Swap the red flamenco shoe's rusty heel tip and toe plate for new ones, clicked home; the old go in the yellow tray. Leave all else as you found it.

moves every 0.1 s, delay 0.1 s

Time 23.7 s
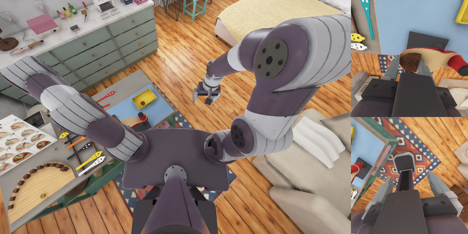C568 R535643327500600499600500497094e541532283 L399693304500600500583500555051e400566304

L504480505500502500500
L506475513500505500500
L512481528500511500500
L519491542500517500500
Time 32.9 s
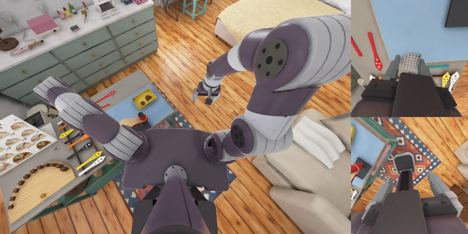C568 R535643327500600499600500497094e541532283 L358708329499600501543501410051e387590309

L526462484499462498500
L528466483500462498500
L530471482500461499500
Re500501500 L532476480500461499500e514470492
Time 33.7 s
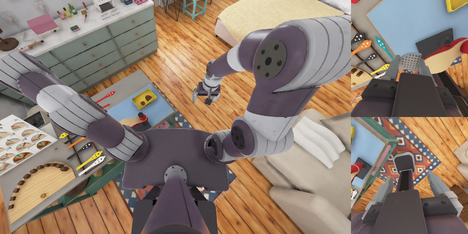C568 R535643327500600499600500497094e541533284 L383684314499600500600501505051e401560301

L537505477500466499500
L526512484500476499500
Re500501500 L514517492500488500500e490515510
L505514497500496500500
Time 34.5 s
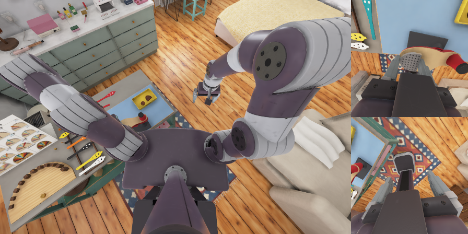C568 R535643327500600499600500497094e541533283 L399692304500600500583500555051e401564303

hold
L501501499
L501504499
L501504499
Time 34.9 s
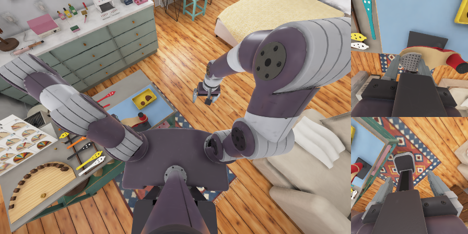C568 R535643327500600500600500497094e540533283 L399692304500600500584500555051e400565304

L501503499
L501504500
L501504500
L501504499
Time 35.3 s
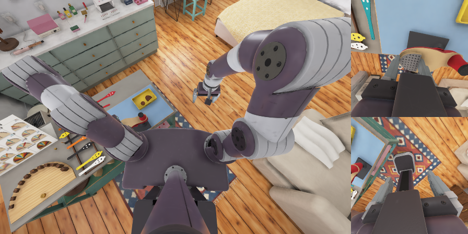C568 R535643327500600500600500497094e541533283 L399694304500600500584500555051e399567305

L501505499
L501507499
L501508499
L501509499
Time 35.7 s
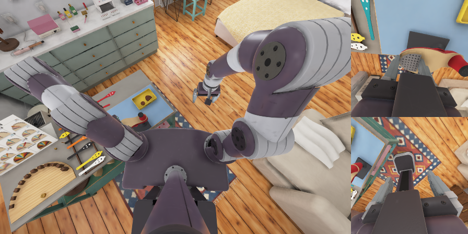C568 R534643327500600500600500497094e540533284 L399695304500600500584500555051e398568305

hold
hold
hold
L501503499
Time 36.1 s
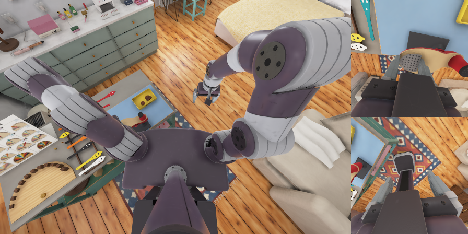C568 R534644327500600500600500497094e540533284 L398695304500600500584500555051e398568305

L501499499
L501498499
hold
L501497500
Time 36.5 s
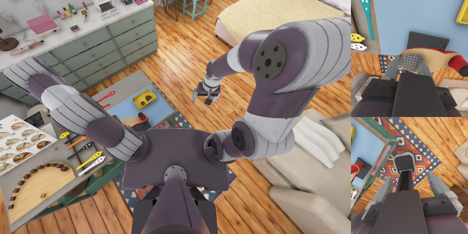C568 R535643327500600499600500497094e541533283 L399695304500600500584500555051e399567304

hold
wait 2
L501499500500500500500
hold
hold
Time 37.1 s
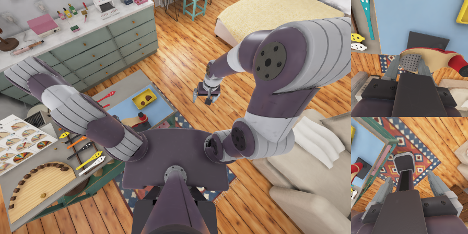C568 R535643327500600500600500497094e541533283 L399695304500600500584500555051e399568305

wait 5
L501499500500500500514
L501499500500500500512
hold
hold
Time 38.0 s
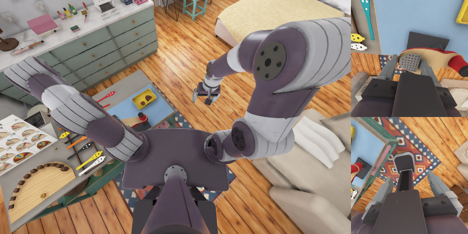C568 R535643327500600500600500497094e541533283 L399695304500600500584500555062e399568305

L501497499
L501489498
L500479496
L495470489
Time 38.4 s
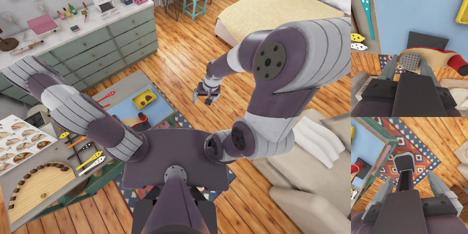C568 R535643327500600499600500497094e541533283 L399693304500600500584500555063e400566304

L490467480500500500532
L485471469
L480476462
L478479460
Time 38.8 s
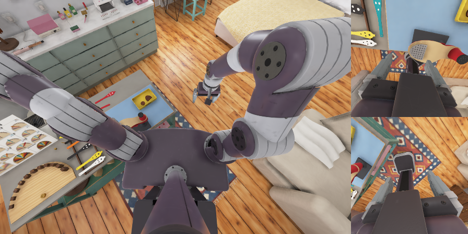C568 R535643327500600499600500497094e540533283 L394680296499600500584500555094e402553292

L478479461
L481482467
L487486474499500500500
L492491483
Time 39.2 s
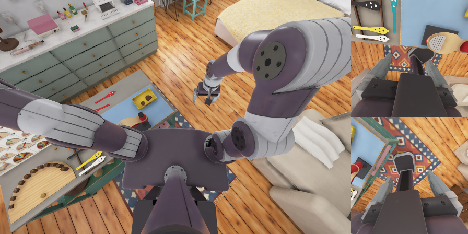C568 R535643327500600499600500497094e541533284 L386672281500600501584499555094e403547277

L496495490
hold
hold
hold
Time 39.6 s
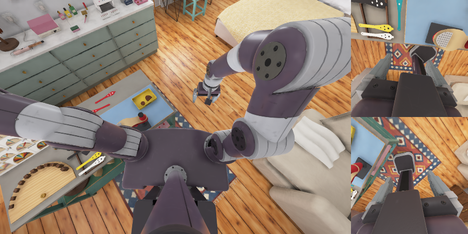C568 R535643327500600500600500497094e541533284 L383669276500600500584500555094e403545273

hold
hold
hold
hold
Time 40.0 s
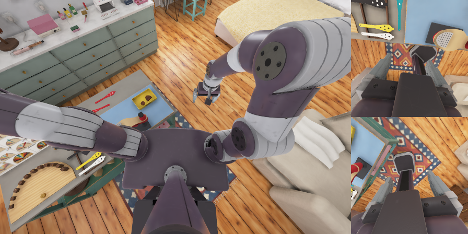C568 R535643327500600500600500497094e541533284 L383669276500600500584500555094e403545273

hold
hold
hold
hold
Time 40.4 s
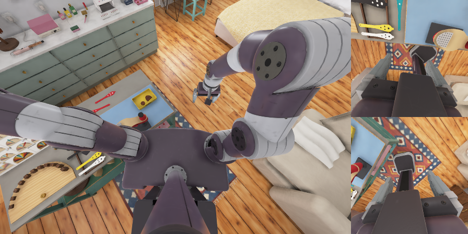C568 R535643327500600500600500497094e541533284 L383669276500600500584500555094e403545273

hold
hold
